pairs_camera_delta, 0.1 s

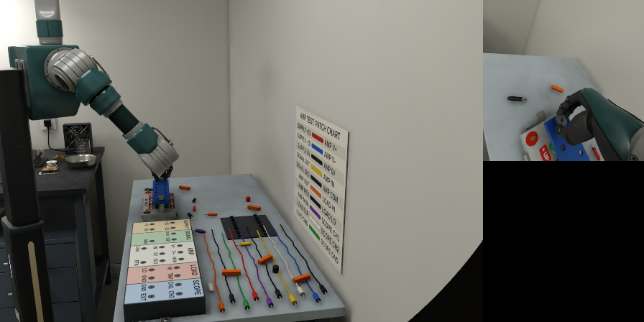R -318 63 1873, -1 97 26, 72 -17 67, 15, tips 13 32 124, 24 61 125, 6 63 125, -10 43 56, -22 42 50. Base. Camera 627, -1 -97 -26

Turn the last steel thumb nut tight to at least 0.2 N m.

position x=+4 y=+0 z=-1 rotation rx=-0.3 ry=+0.6 rz=-0.1 grip=-15 thumb thumb_x=+15 thumb_y=+34 thumb_z=-16 index index_x=-4 index_y=-17 index_z=-7 middle middle_x=+0 middle_y=-16 middle_z=-8 ring ring_x=+0 ring_y=-1 ring_z=+0 little little_x=+1 little_y=-1 little_z=+0 | base forward=+0 left=+0 turn_left=+0.0
